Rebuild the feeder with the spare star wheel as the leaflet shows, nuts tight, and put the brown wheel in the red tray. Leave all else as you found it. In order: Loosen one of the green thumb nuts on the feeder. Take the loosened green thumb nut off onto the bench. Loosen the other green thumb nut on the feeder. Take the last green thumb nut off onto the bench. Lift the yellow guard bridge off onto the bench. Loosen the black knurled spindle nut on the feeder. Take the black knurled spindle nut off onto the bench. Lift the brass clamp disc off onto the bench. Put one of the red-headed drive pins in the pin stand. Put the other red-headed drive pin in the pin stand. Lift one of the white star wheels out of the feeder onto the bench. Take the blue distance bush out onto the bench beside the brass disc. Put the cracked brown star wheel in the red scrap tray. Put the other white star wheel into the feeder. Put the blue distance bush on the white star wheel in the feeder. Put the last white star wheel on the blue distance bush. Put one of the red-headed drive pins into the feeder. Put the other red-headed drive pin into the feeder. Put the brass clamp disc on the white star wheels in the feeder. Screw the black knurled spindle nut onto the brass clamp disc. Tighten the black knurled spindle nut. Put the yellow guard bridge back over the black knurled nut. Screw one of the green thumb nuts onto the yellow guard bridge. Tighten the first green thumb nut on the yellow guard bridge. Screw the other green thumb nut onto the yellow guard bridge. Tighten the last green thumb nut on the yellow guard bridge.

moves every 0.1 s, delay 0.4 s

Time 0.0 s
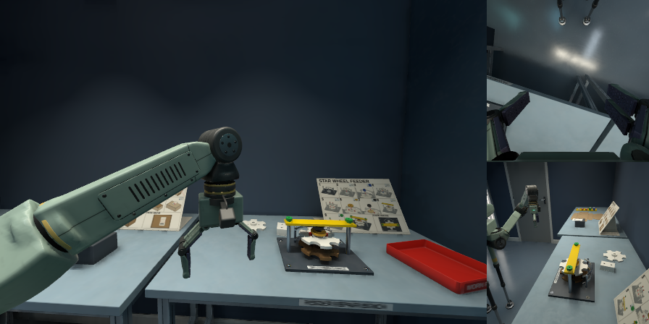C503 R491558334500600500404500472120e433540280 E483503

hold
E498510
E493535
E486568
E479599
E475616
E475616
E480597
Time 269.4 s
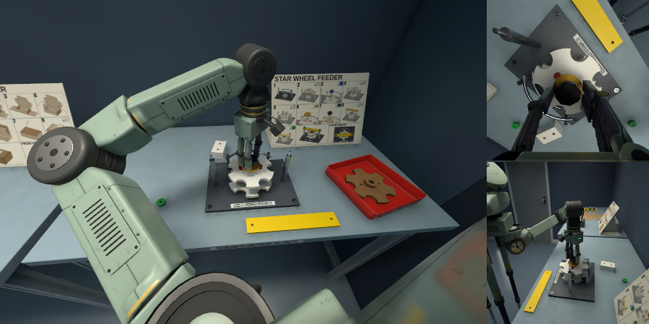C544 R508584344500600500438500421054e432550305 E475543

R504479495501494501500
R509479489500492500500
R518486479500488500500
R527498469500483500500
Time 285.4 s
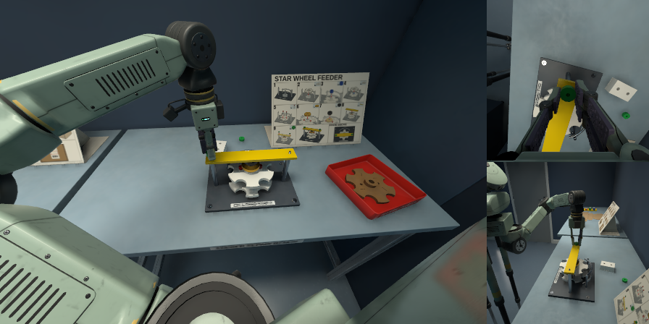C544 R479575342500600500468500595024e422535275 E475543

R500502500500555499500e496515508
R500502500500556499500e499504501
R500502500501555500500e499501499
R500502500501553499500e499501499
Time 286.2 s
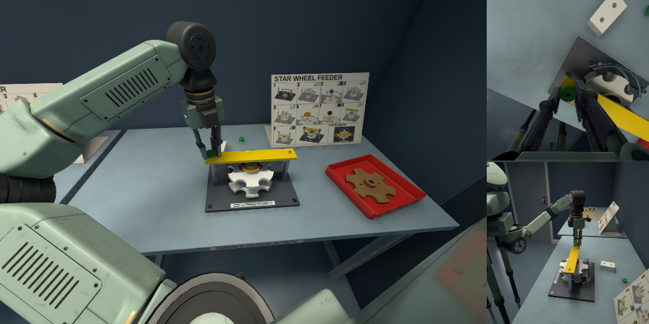C544 R479575342500600500588500547024e419546282 E475543

R500501500500518499500
R500501500500520499500e499503501
R500501500500533499500e499502500
R500501500500547499500e499501499
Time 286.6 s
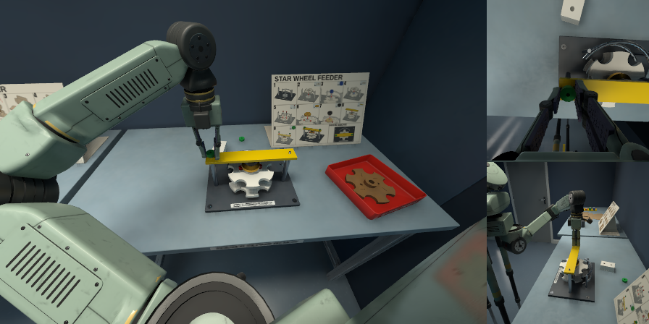C544 R479575342500600500600500508024e419547283 E475543

R500501500500554499500e499502500
R500501500500556499500e499502500
R500501500500555499500e499501499
R500501500500554499500e499502500
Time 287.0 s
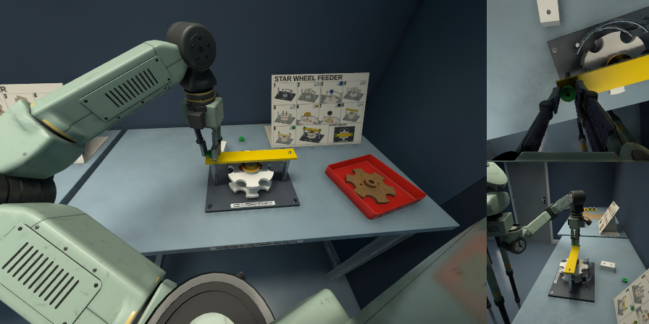C544 R479575342500600500595500469024e419546282 E475543

R500501499500554499500e500501500
R500501499500556500500e500501500
R500501500500555500500e500501500
R500501500500555500500e500501501
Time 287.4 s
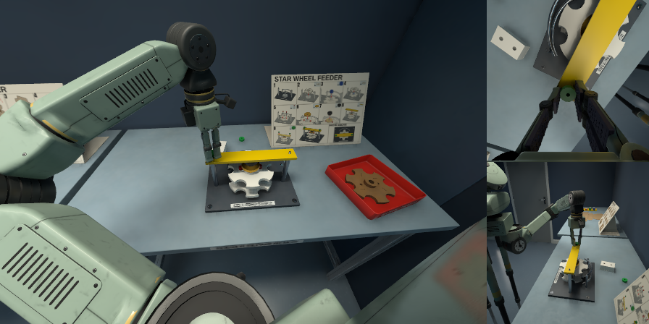C544 R479575342500600500544500410024e419546282 E475543

R500501500500555500500e500500500
R500501500500555500500e500501501
R500501500500555500500e500500500
R500501500500555500500e500500500
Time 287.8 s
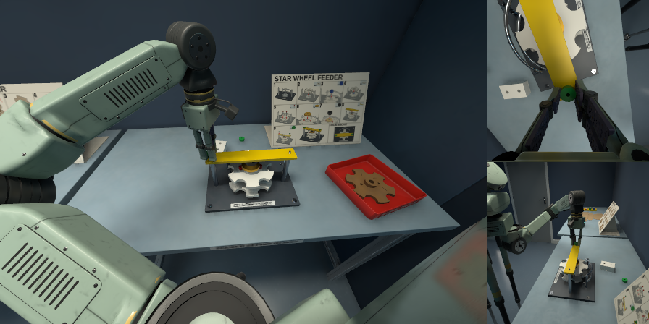C544 R479575342500600500466500406024e419546282 E475543

R500501500500555500500e500500500
R500501500500554500500e500500500
R500501500500555500500e498509505
R500501500500552500500
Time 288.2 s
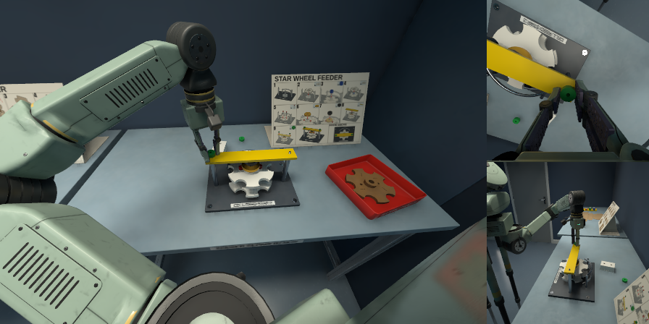C544 R479575342500600500409500460024e419546282 E475543

R500501500500532499500
R500501500500512499500
hold
hold
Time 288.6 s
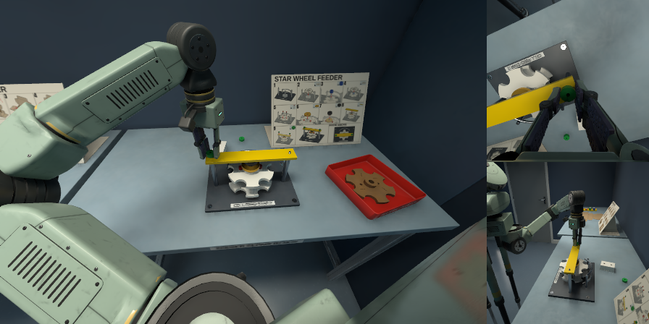C544 R479575342500600500407500537024e419547283 E475543

R500501500500477500510
R500501500500454500500e502477484
R500501500500445500500
R499499500500444499500
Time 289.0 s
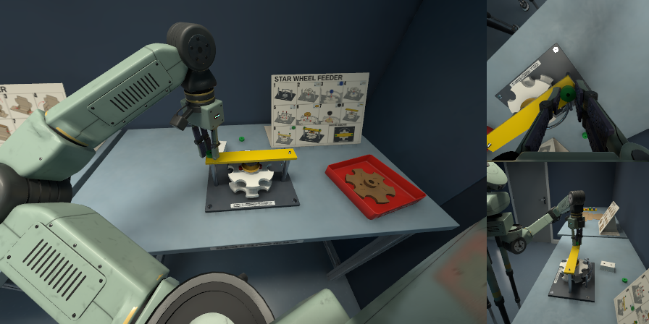C544 R479576342500600500416500555024e418552286 E475543

R500499500500444499500
R500500500500443500500e505484490
R500500500500445500500e501498499
R500500501500444500500e499504502
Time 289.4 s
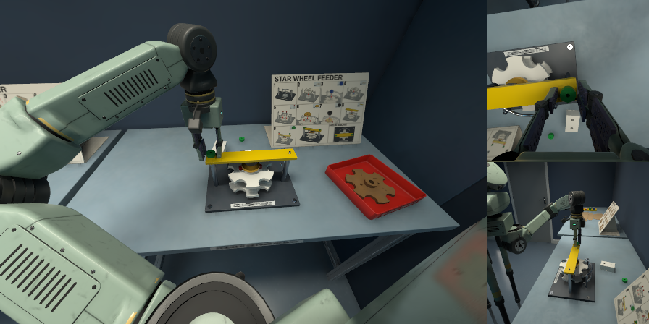C544 R479576342500600500400500496035e419544281 E475543

R500500501500445500500e501498499
R500500500500444500500e501497498
R500499500500445500500e499500500
R500500500500445500500e499501500
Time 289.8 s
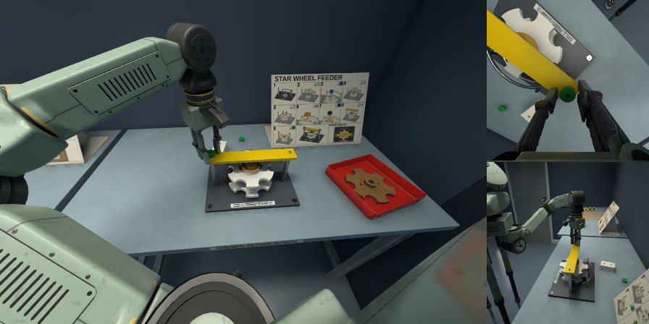C544 R479576342500600500436500424035e421538277 E475543

R500500500500444500500e500500500
R500500500500444500500e500502501
R500500500500445500500e499503502
R500500500500445500500e500500500
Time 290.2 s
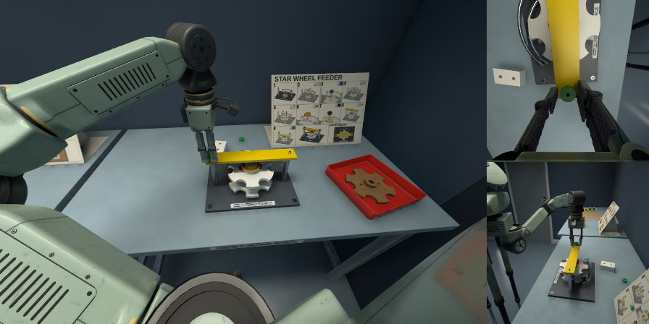C544 R479576342500600500512500401035e421538277 E475543

R500500500499445500500e500499499
R500500500499443500500e500499499
R500500500500443500500e501497498
R500500500500445500500e500498498
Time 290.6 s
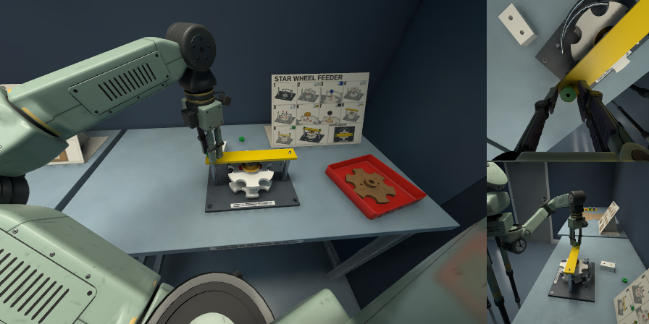C544 R479576342500600500580500440035e421538277 E475543

R500500500500444500500e499502501
R500500500500443500500e499504503
R500500500500445500500e500501501
R500500500499445500500e501499500
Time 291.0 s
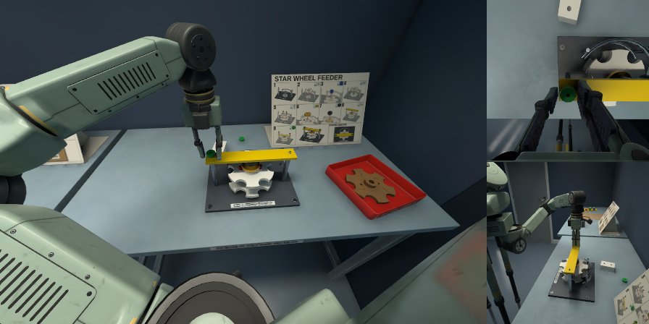C544 R479576342500600500598500518035e421537276 E475543

R500500500499445500500e500501502
R500500500500444500500e502495497
R500500500500445500500e502494496
R500500499500448500500e504490494
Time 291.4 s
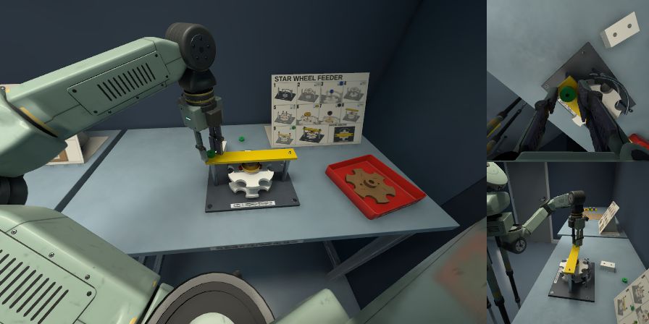C544 R479576342501600500554500584035e421538277 E475543

R500500500499467500500
R500500500499488500500
R500500500500498500500
hold
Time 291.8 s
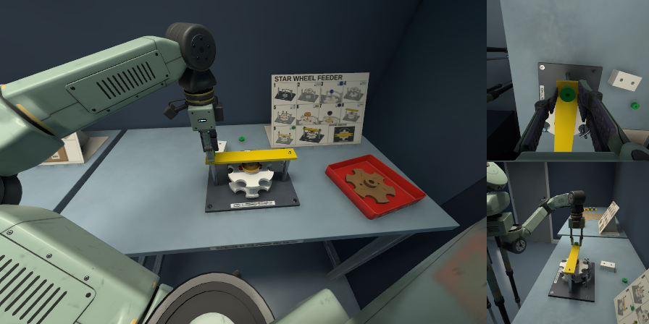C544 R479576342501600500476500597035e421536276 E475543

R500500500500504500465
R500500500500523500500
R500500500500543500500e492524515
R500501500500553500500
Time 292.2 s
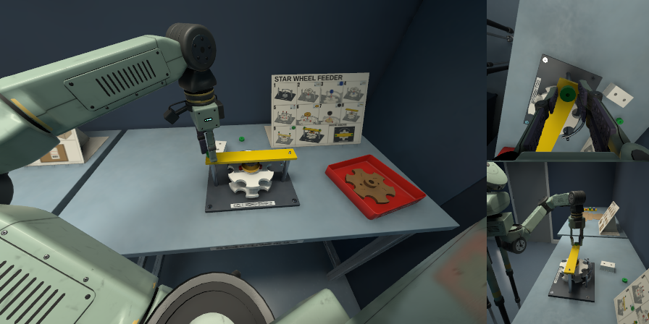C544 R479576342500600499457501590035e422534274 E475543

R500501500500556500500
R500501500500555500500e496516510
R500501500500555499500e499505503
R500501500500556499500e499504501
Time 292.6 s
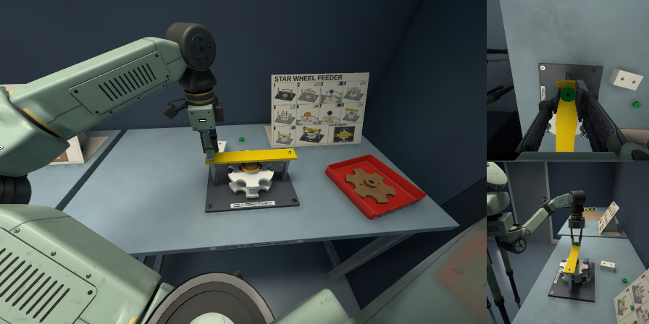C544 R479575342500600499498501600025e421538277 E475543

R500501500500555500500e499502500
R500501500501556500500e500498498
R500501500501557499500e499502500
R500501500500557499500e499502500
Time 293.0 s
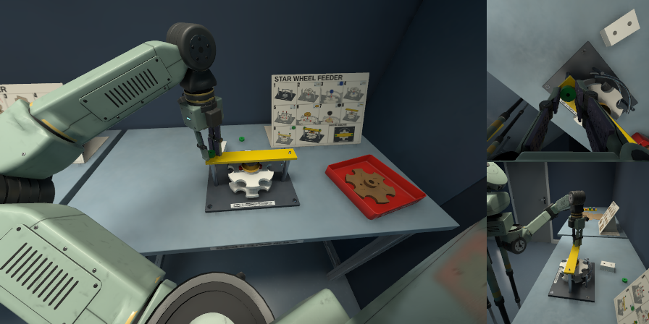C544 R479576342500600499571500570025e419545282 E475543

R500501500500555499500e500500499
R500501500500556499500e499503501
R500501500500555500500e499502501
R500501500500556499500e500499499
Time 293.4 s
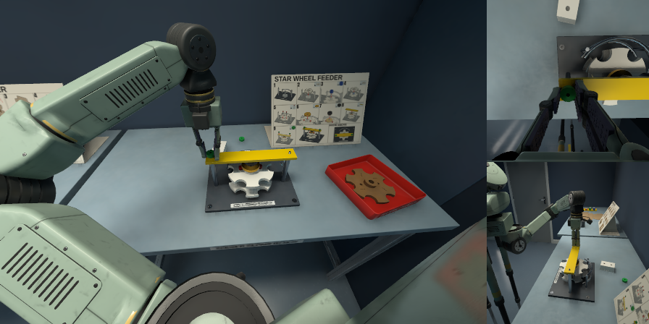C544 R479576342500600500600500496024e419546282 E475543

R500501500500556499500e500500499
R500501500500556500500e499501499
R500501500500556500500e500500500
R500501500500556500500e500500500
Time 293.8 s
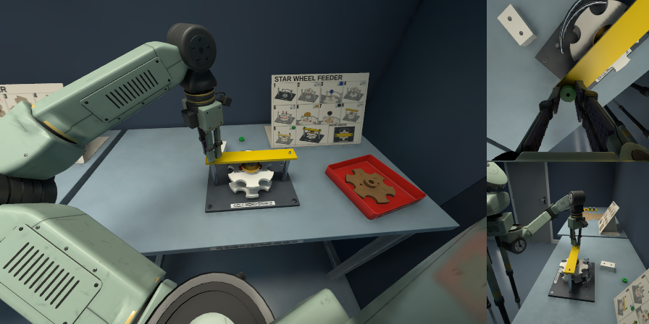C544 R479576342500600500565500424024e419546282 E475543

R500501500500556499500e499501499
R500501500500556499500e499502500
R500501500500555500500e499503501
R500501500500556500500e499502500
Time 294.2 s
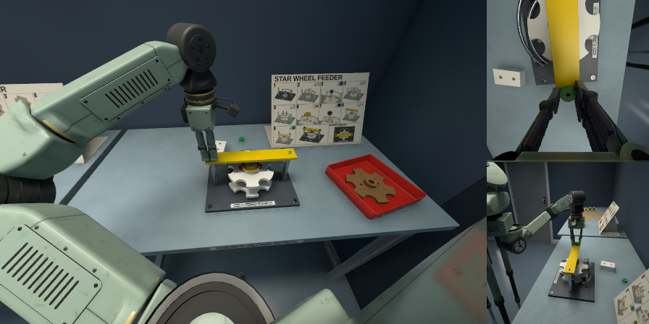C544 R479576342500600500490500401024e419546282 E475543

R500501500500556500500e499501499
R500501500500556500500e499501499
R500501500500555499500e499501499
R500501500500555499500
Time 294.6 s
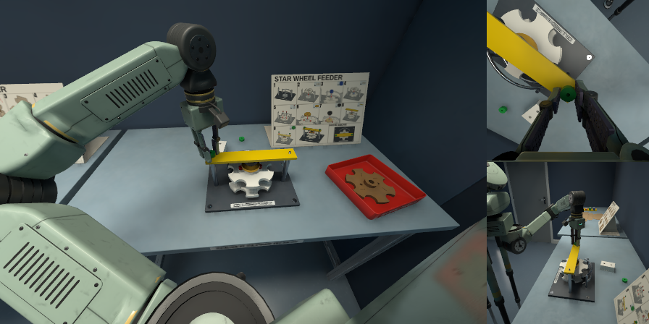C544 R479576342500600500420500439024e419546283 E475543

R500501500500553499500e498513508
R500501500500534499500
hold
R500501500500502500500
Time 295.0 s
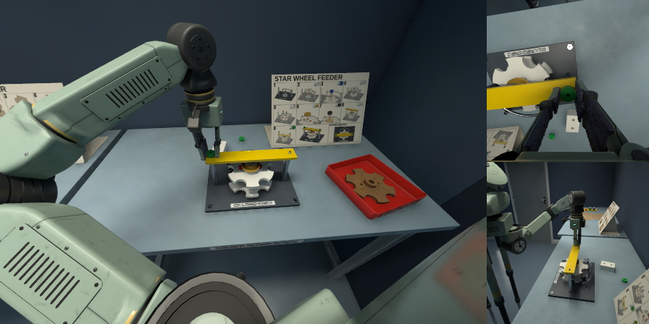C544 R479576342500600500401500516024e419546283 E475543

hold
hold
R500501500500477500510e501488491
R500501500500454500500
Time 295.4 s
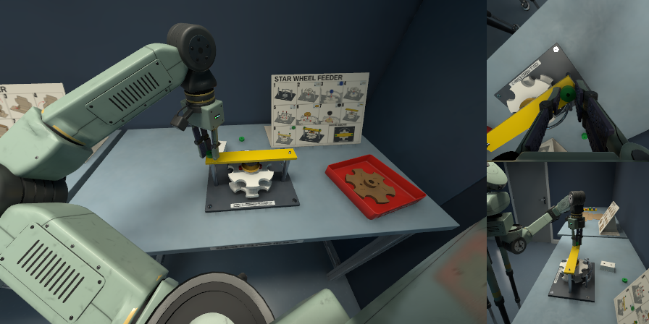C544 R479576342500600500415500553024e418550285 E475543

R499500500500444500500
R500499500500443500500e506472481
R500500500500444500500e504482488
R500500500500444500500e501495496
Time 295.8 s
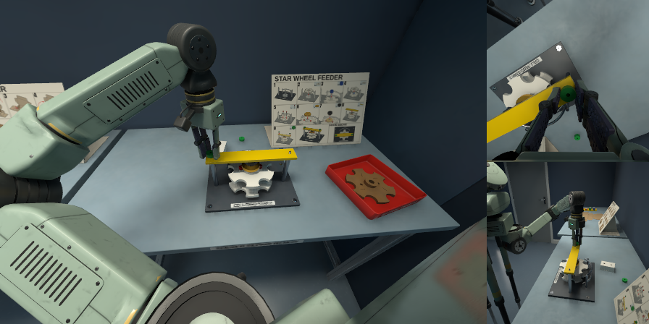C544 R479576342500600500406500535028e419548284 E475543

R500500500500444500500e501497497
R500500500500444500500e501497498
R500499500500444500500e500500500
R500500501500443500500e499501500
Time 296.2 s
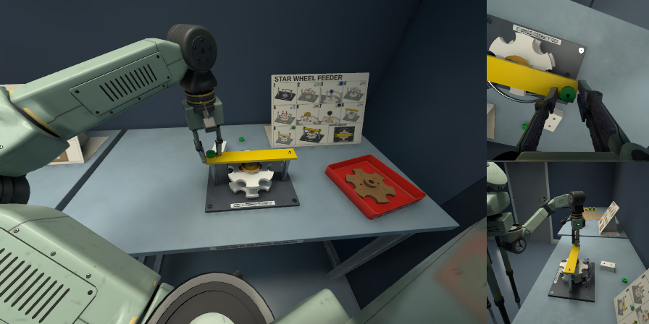C544 R479576342500600500411500455035e421538277 E475543

R500500501500445500500e500500500
R500500500500444500500e499502501
R500500500500444500500e499503501
R500500500500443500500e499501500
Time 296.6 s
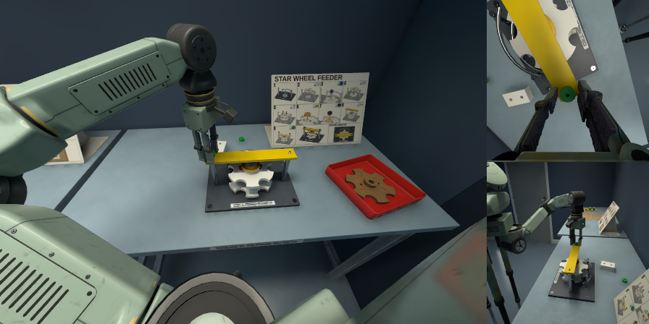C544 R479576342500600500472500404035e421537277 E475543

R500500500500445500500e500499499
R500500500500445500500e500499499
R500500500500444500500e501498499
R500500500499445500500e501498499
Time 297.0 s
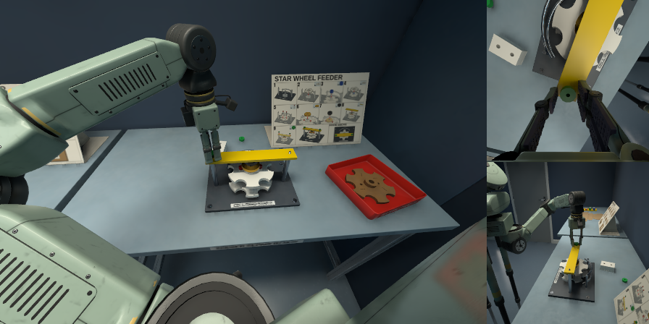C544 R479576342500600500552499415035e421538277 E475543

R500500500499444500500e500501501
R500500500500444500500e499503502
R500500500500444500500e499501500
R500500500500445500500e500500500
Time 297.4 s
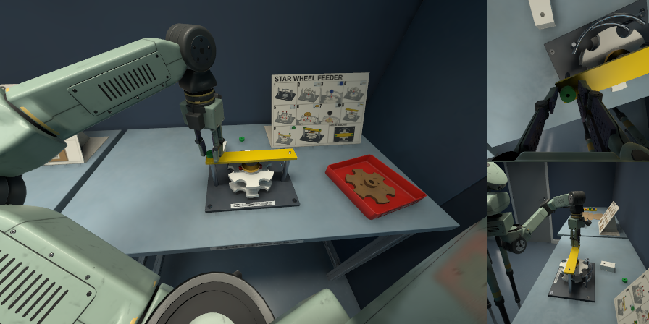C544 R479576342500600500598500479035e421537276 E475543

R500500500500445500500e500502502
R500500500499444500500e501498499
R500500500499444500500e502496498
R500500500500443501500e500500500
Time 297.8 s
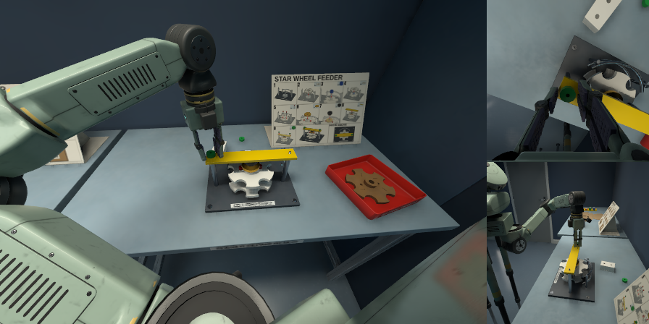C544 R479576342501600500582499557035e421538276 E475543

R500500500500444500500e502494496
R500500500500449500500
R500500499499467500500
R500500499500488500500
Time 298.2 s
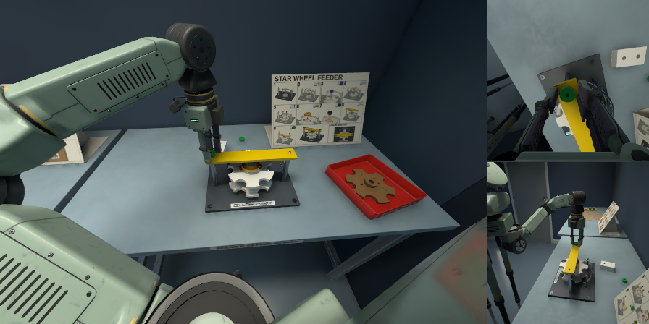C544 R479576342501600500514500599035e421537276 E475543

hold
hold
R500500500500523500465
R500500500500546500500e490526517
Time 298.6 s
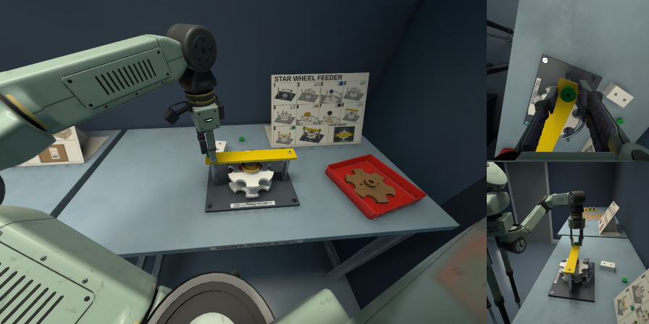C544 R479576342500600499456501590035e423532273 E475543

R500500501500555500500
R500500500500555500500
R500500500500555500500
R500500500500556500500e497515510
